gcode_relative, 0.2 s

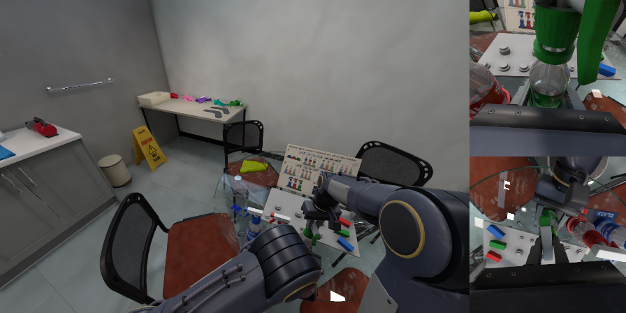R 432 -238 199, 0 0 -100, -8 100 0, 20. L 433 -238 69, 82 -31 -47, -36 -93 0, 57. Base. Camera 59 10 758, 81 11 -57, 13 -99 0

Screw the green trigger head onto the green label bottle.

T1 G91 G1 X0.2 Y-0.2 Z1.6 A0.0 B0.0 C0.0 S0.1
T2 G91 G1 X0.0 Y0.0 Z0.0 A0.0 B0.0 C0.0 S51.2
